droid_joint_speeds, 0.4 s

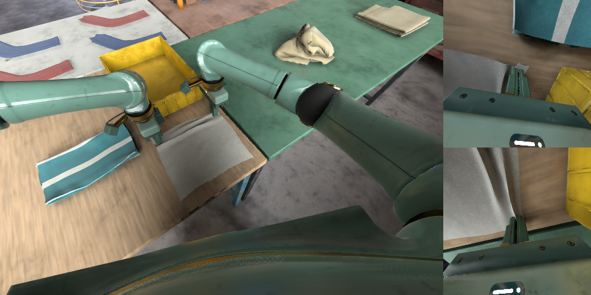R joints 73 10 -66 66 97 -115 -23, 574 -72 814, -1 0 -100, 94 34 -1, 3. L joints 95 30 -106 96 108 -85 21, 497 135 814, 0 0 -100, 95 33 0, 1. Torso joints 271. Base. Camera 158 -13 1288, 48 -10 -87, -20 -98 0

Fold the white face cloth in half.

[0.01, 0.00, 0.00, 0.01, 0.01, -0.01, 0.01, 0.95, 0.01, 0.01, 0.01, 0.00, 0.01, -0.01, 0.00, 0.95, 0.000, 0.000, 0.000, 0.000]
